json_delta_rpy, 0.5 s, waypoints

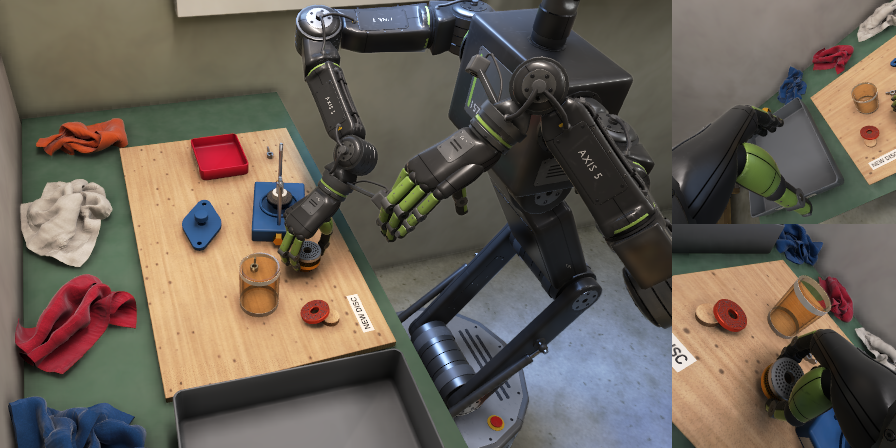R 462 41 48, 2 1 -100, 95 31 2, 47, tips 15 15 124, 24 77 125, 6 77 125, -10 42 56, -22 42 51. L 400 303 372, 0 0 -100, -100 0 0, 96, tips 15 12 123, 21 -106 124, 4 -106 125, -13 -107 122, -28 -104 102. Base. Camera 778 849 926, -31 -67 -67, -94 34 9

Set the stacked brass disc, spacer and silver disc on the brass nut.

{"right": {"position": {"x": 0.0, "y": 0.1, "z": -6.5}, "grip": 0.33, "thumb": {"thumb_x": 0.0, "thumb_y": 8.9, "thumb_z": -1.0}, "index": {"index_x": 0.0, "index_y": -4.6, "index_z": -0.5}, "middle": {"middle_x": 0.0, "middle_y": -4.6, "middle_z": -1.0}, "ring": {"ring_x": -0.1, "ring_y": 0.6, "ring_z": 0.0}, "little": {"little_x": 0.4, "little_y": 0.0, "little_z": -0.2}}, "left": {"position": {"x": 0.1, "y": -0.1, "z": -0.3}, "rotation": {"roll": -0.1, "pitch": 0.0, "yaw": 0.0}}, "base": {"forward": -0.2, "left": 0.1, "turn_left": 0.0}}
